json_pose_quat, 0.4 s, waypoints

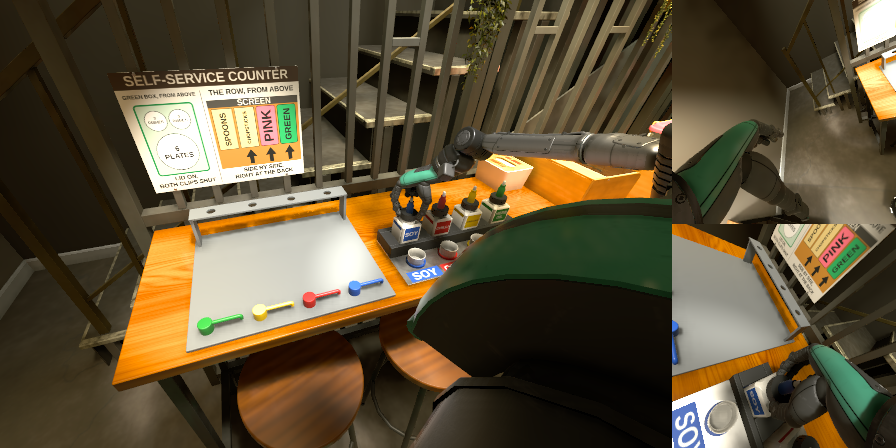R 363 -620 116, -1 -1 -100, 98 17 -1, 35, tips 15 20 124, 24 69 126, 6 70 125, -10 41 57, -22 40 51. L 325 376 537, 0 0 -100, -100 0 0, 96, tips 15 12 123, 21 -106 124, 4 -106 125, -13 -107 122, -28 -104 102. Base. Head -45 36. Camera 67 -61 522, 57 -57 -59, -71 -71 1
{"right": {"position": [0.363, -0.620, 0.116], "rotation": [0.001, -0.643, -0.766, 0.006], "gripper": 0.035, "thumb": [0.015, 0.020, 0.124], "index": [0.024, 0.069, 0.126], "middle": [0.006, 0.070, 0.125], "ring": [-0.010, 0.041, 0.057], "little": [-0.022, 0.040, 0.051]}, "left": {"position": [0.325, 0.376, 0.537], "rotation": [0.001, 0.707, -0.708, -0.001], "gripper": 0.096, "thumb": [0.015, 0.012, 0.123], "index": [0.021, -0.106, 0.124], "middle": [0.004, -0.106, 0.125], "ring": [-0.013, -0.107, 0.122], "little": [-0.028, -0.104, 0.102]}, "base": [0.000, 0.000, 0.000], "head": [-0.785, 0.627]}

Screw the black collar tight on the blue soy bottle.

{"right": {"position": [0.363, -0.620, 0.115], "rotation": [-0.001, -0.825, -0.565, 0.007], "gripper": 0.020, "thumb": [0.017, 0.034, 0.121], "index": [0.023, 0.062, 0.123], "middle": [0.006, 0.061, 0.122], "ring": [-0.010, 0.043, 0.056], "little": [-0.022, 0.041, 0.051]}, "left": {"position": [0.325, 0.375, 0.537]}}
